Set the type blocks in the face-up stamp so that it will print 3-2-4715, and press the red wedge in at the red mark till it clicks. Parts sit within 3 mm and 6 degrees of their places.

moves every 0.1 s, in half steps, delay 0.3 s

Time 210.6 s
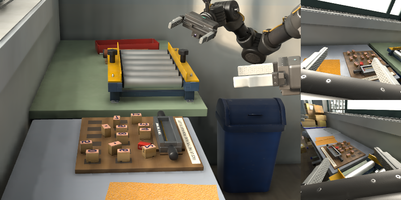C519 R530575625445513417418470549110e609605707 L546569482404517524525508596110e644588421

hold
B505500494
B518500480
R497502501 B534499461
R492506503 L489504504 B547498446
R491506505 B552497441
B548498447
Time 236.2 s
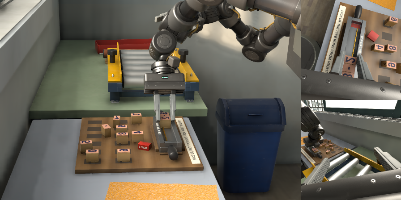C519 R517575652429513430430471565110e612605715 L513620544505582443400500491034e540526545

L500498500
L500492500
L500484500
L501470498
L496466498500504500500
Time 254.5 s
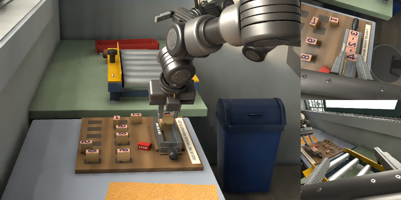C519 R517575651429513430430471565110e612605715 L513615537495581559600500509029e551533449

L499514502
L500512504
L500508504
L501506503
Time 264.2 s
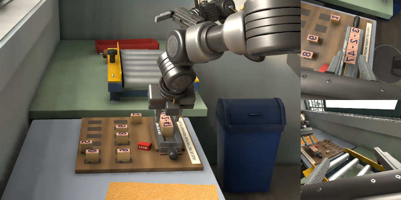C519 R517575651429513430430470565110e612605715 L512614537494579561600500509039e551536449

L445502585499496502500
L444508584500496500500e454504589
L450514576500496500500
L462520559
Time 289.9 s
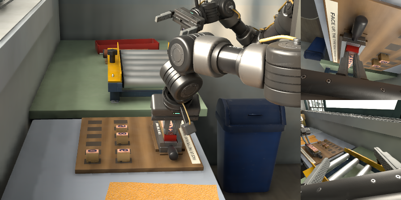C519 R517575652429513430430470565110e611605715 L515618521494581558400499491012e561554436

L501534498
L501536498496500498500
hold
L501534498
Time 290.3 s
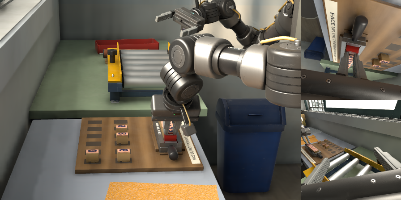C519 R518575652429513430430470565110e611605715 L515618521494581559400499491012e561555436

L501526498
L501514498
L500504500
L500492500
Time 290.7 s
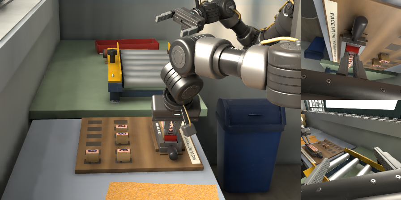C519 R518575652429513430430470565110e611605715 L515618521494581558400499491012e561555436

L500488500
L502486501500500500526
hold
hold
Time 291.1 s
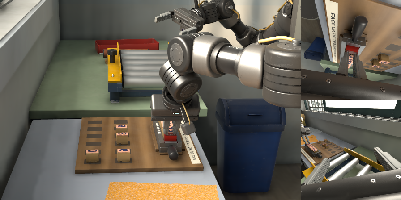C519 R517575651429513430430471565110e611605715 L515617521495582557400500491012e561554436

L498500499
hold
hold
hold
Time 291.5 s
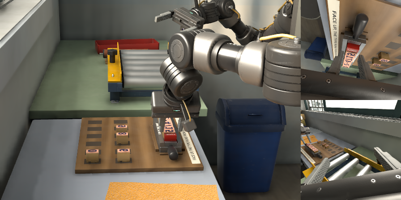C519 R517575651429513430430470565110e611605715 L515616521495582557400500491038e561553436

L501504494
L502508487
L502516487
L501520494
L501520498
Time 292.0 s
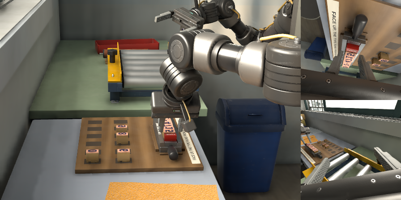C519 R517575652429513430430471565110e611605715 L515617520495582557400500491038e562554436

L500514500
hold
hold
hold
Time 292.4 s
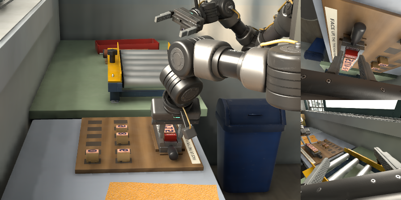C519 R517575651429513430430471565110e611605715 L515620519495582557400500491038e562555436

L500500500500500500488
hold
hold
hold
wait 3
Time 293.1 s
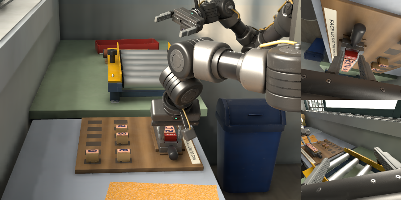C519 R517575651429513430430471565110e611605715 L515620519495582557400500491030e562555436

L500500500500500500496
hold
hold
L500498500
L500496500
hold
hold
hold
L500500500500500500511
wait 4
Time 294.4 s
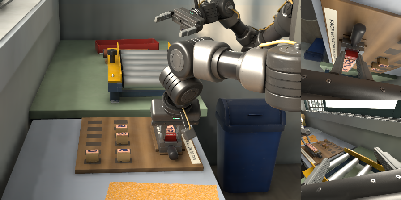C519 R517575651429513430430471565110e611605715 L515620519495582557400500491029e562555436

L503494499e501490498
L503486499
L500472500
L500464500500500500540
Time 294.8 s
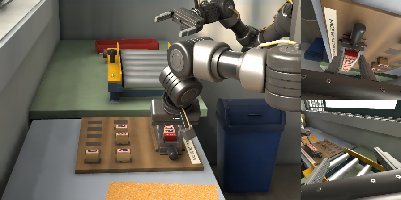C519 R517575651429513430430471565110e611605715 L515620519495582557400500491040e562555436

L505458494
L512456484
L519442474
L525428468
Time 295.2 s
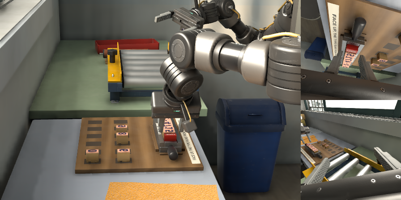C519 R517575652429513430430471565110e611605715 L515614519495582557400500491040e563552435

L528418465
L528418465
L523434471
L517454479
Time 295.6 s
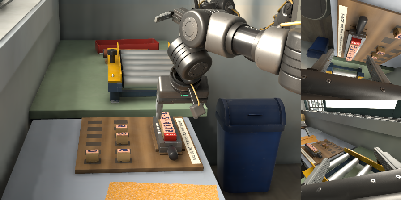C519 R517575651429513430430471565110e611605715 L520601513495582557400500491080e569546431

L510476489
hold
hold
hold
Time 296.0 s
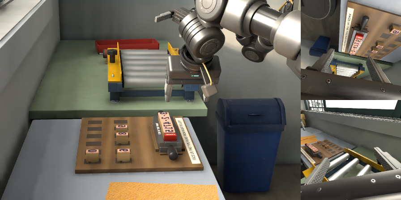C519 R517575651429513430430471565110e611605715 L523590509495582557400500491080e573542428

hold
hold
hold
hold
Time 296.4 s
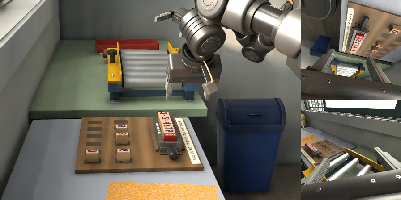C519 R517575651429513430430471565110e611605715 L524590509495582557400500491080e573542428

hold
hold
hold
hold
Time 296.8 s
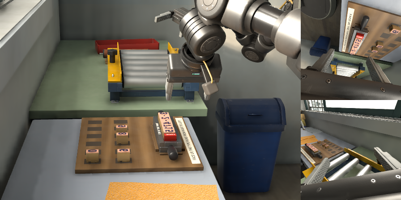C519 R517575651429513430430470565110e611605715 L523590509495582557400500491080e573542428

done
